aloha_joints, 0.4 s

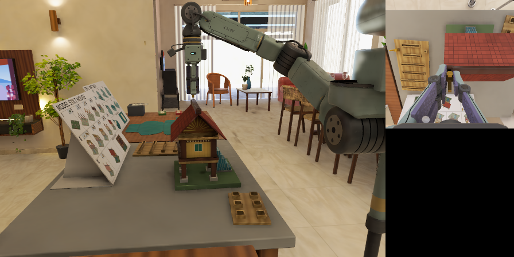R joints 73 113 -70 78 -70 113 -6, 680 -260 283, 0 0 -100, -33 94 0, 11. Torso joints 607. Base. Camera 421 682 384, 26 -93 -24, -96 -26 -2
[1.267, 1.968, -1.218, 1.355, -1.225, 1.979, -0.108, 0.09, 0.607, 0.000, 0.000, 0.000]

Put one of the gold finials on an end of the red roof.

[1.281, 1.943, -1.228, 1.395, -1.236, 1.954, -0.094, 0.05, 0.607, 0.000, 0.000, 0.000]
